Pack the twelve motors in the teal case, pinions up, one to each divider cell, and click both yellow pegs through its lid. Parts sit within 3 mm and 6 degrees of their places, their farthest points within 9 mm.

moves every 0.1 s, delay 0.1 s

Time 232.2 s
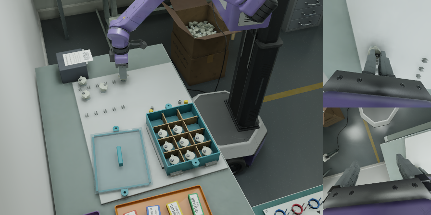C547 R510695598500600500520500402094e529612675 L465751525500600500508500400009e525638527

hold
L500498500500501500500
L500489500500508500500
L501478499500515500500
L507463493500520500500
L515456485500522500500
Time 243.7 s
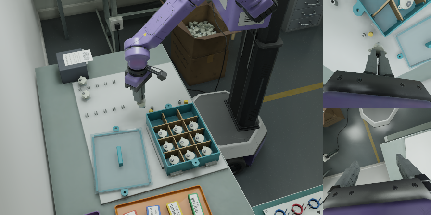C547 R510695598500600500520500402094e529612675 L485735476500600500454500411010e545625499

L521500480500474500500
L521500480500474500500
L521500480500473500500
L521501480500473500500
L520503480500473500500
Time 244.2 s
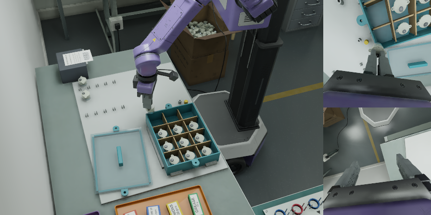C547 R510695598500600500520500402094e529612675 L493735468500600500487500401010e547623498

L517509483500474500500
L513515487500474500500
L509520492500474499500
L505521497500475500500
L502516499500481500500
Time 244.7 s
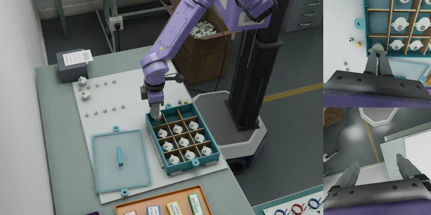C547 R510695598500600500520500402094e529612675 L498740463500600500522500402010e545625498

hold
L500504500
hold
hold
hold
hold
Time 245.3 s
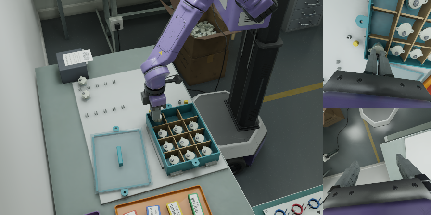C547 R510695598500600500520500402094e529612675 L498743463500600500531500405010e544627498

hold
L500507500
L500514501
L500518501
L500518500
L500514500
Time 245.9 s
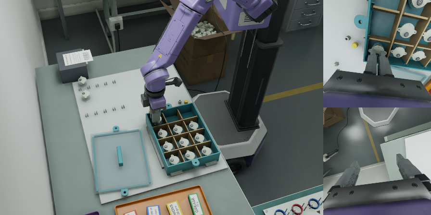C547 R510695598500600500520500402094e529612675 L498747463500600500531500405010e542629497

L500509500
hold
L500502500500500500512
hold
hold
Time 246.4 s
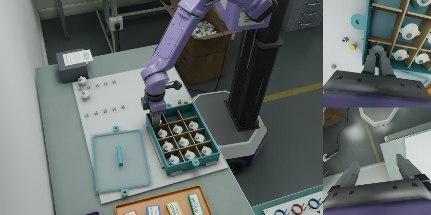C547 R510695598500600500520500402094e529612675 L498750463500600500531500405022e541631496

hold
L500499500
L500493500
L500485500
L500478501
L500476501
L500482500
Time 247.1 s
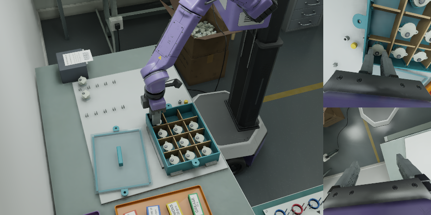C547 R510695598500600500520500402094e529612675 L498746463500600500531500405022e543628497

hold
hold
L500499500
hold
hold
hold
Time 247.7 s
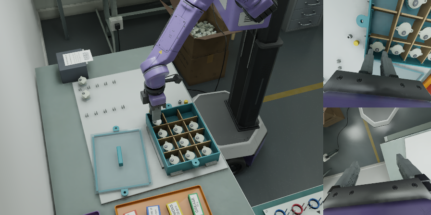C547 R510695598500600500520500402094e529612675 L498742463500600500531500405022e544626498

hold
L500500501
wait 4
B500500495
B500500482
B500500463
L499499502 B500500446
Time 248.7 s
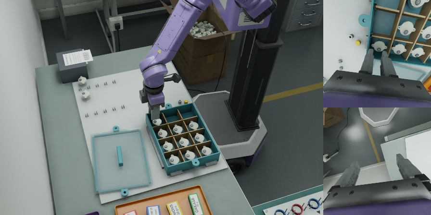C547 R510695600500600500517500401094e533612678 L494742466500600500528500404022e540626501

R500500503 B500500437
B500500437
B500500445
L500500499 B499500460
R500500498 B499500479
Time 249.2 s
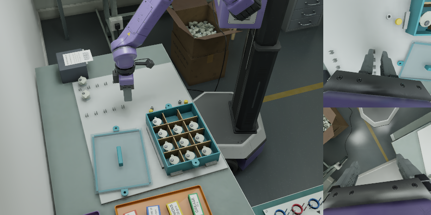C547 R513695618500600500496500400094e551612689 L469742491500600500508500400022e521626514

L501500498
hold
hold
hold
L501500500
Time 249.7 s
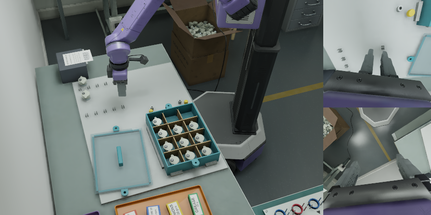C547 R513695620500600500494500400094e552612689 L467742493500600500506500400022e521626514

hold
hold
hold
hold
hold
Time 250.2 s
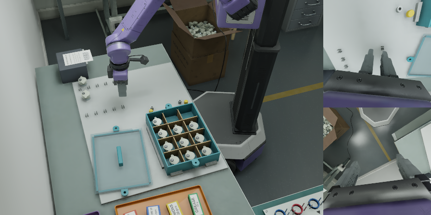C547 R513695620500600500494500400094e552612689 L467742492500600500506500400022e521626514

L490500502500499500500
L478501504500498500500
L461501507500497500500
L447502510500497500500
L437502512500497500500
L433503513500497501500
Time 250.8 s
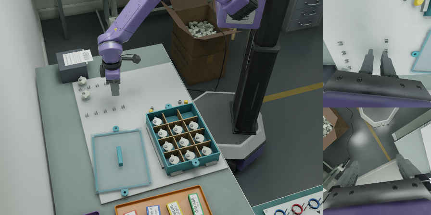C547 R513695620500600500494500400094e552612689 L456742494501600500509500400022e514634517

L432504513500497501500
L435506513500497501500
L447509511500497501500
L462512508500497501500
L477510505
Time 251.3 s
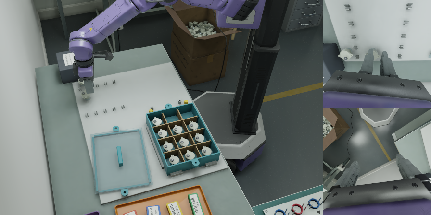C547 R513695620500600500494500400094e552612689 L432745499501600500512500401022e505655519

L489506503500498501500
hold
hold
hold
hold
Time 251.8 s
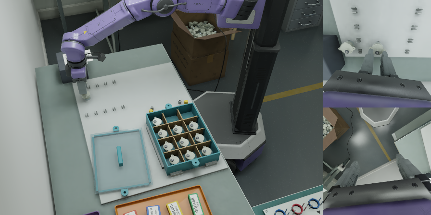C547 R513695620500600500494500400094e552612689 L428747500500600500515500401022e504660520

hold
hold
L499499499
hold
L499500499
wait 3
